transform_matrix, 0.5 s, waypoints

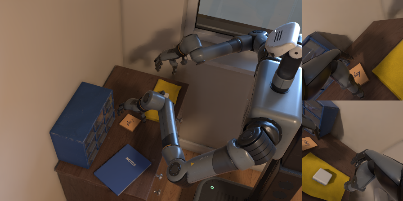R 522 -265 966, 0 -1 -100, 100 -6 0, 60, tips 17 8 124, 27 85 125, 6 85 125, -16 85 121. L 603 -29 859, 3 0 -100, -97 22 -3, 96, tips 17 11 122, 29 -102 125, 6 -104 125, -18 -104 121. Camera 226 942 2187, 19 -62 -76, -95 -32 3
right matrix: 0.063 0.998 0.001 0.522 0.998 -0.063 -0.007 -0.265 -0.007 0.001 -1.000 0.966; gripper: 0.060; thumb: 0.017 0.008 0.124; index: 0.027 0.085 0.125; middle: 0.006 0.085 0.125; ring: -0.016 0.085 0.121
left matrix: -0.222 -0.975 0.029 0.603 -0.975 0.222 0.005 -0.029 -0.011 -0.027 -1.000 0.859; gripper: 0.096; thumb: 0.017 0.011 0.122; index: 0.029 -0.102 0.125; middle: 0.006 -0.104 0.125; ring: -0.018 -0.104 0.121

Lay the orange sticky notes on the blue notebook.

right matrix: 0.063 0.998 0.001 0.522 0.998 -0.063 -0.007 -0.265 -0.006 0.001 -1.000 0.965; index: 0.027 0.084 0.125
left matrix: -0.215 -0.976 0.034 0.610 -0.976 0.217 0.031 -0.030 -0.038 -0.027 -0.999 0.813; index: 0.029 -0.104 0.124
